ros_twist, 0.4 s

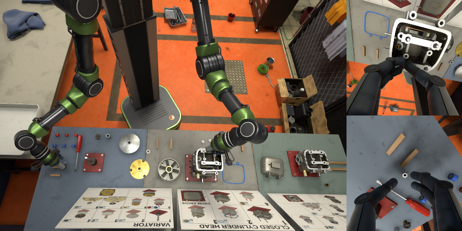R 324 -618 50, 0 0 -100, -94 -33 0, 25, tips 0 -22 145, 12 20 147, -12 20 147. L 662 38 251, 0 0 -100, -38 -93 0, 1, tips 0 9 145, 12 -7 146, -12 -10 146. Base. Camera 740 -253 1080, -34 23 -91, 48 88 4

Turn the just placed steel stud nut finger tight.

right_twist: {linear: {x: 0.000, y: 0.000, z: 0.000}, angular: {x: 0.00, y: 0.00, z: 0.00}}
right_gripper: {position: 0.026}
right_thumb: {thumb_x: 0.000, thumb_y: 0.000, thumb_z: 0.000}
right_index: {index_x: 0.000, index_y: 0.000, index_z: 0.000}
right_middle: {middle_x: 0.000, middle_y: 0.000, middle_z: 0.000}
left_twist: {linear: {x: 0.000, y: 0.000, z: 0.000}, angular: {x: 0.00, y: 0.00, z: 0.00}}
left_gripper: {position: 0.021}
left_thumb: {thumb_x: 0.000, thumb_y: 0.021, thumb_z: 0.002}
left_index: {index_x: 0.000, index_y: -0.018, index_z: 0.002}
left_middle: {middle_x: 0.000, middle_y: -0.016, middle_z: 0.001}
cmd_vel: {linear: {x: 0.000, y: 0.000}, angular: {z: 0.000}}
